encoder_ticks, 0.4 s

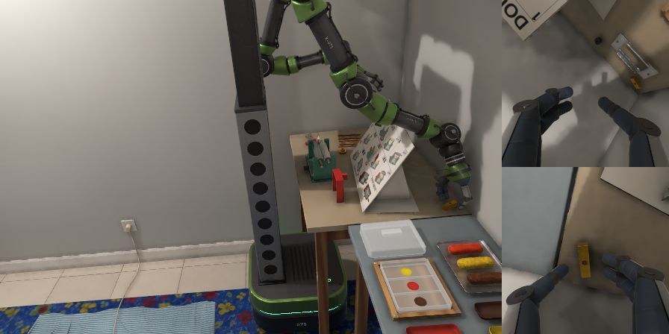R joints 7 18 46 -45 -52 -95, 551 -335 827, 1 0 -100, -38 93 0, 49, tips 0 -33 146, 12 33 147, -12 33 147. L joints -7 -28 128 -20 -78 -38, 428 205 1065, 75 -24 -62, -27 74 -62, 37, tips 0 28 145, 12 -26 147, -12 -26 146. Torso joints 830. Base. Camera -43 -1403 1659, -7 86 -50, 99 1 -12
2130,2255,2576,1536,1458,972,49,0,-33,146,12,33,147,-12,33,147,1970,1727,3507,1816,1161,1614,37,0,28,145,12,-26,147,-12,-26,146,830,0,0,2048

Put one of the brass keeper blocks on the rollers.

2130,2258,2566,1533,1463,978,27,0,-25,146,12,26,147,-12,25,147,1970,1728,3507,1816,1158,1614,37,0,27,145,12,-26,146,-12,-26,146,830,0,0,2048
